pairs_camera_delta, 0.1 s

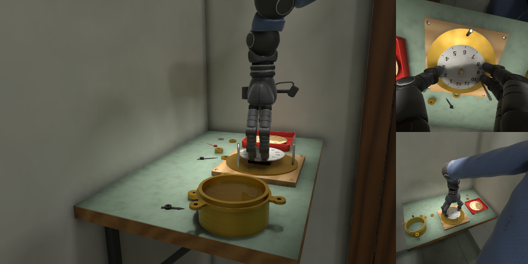R 164 36 764, 3 97 23, -33 22 -92, 84, tips 0 -53 176, 15 53 178, -15 53 178. Base. Camera 279, -3 -97 -23

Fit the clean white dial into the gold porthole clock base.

position x=+0 y=+4 z=+1 grip=-15 thumb thumb_x=+0 thumb_y=+16 thumb_z=-2 index index_x=+0 index_y=-12 index_z=-1 middle middle_x=+0 middle_y=-12 middle_z=-1 | base forward=+0 left=+0 turn_left=+0.0
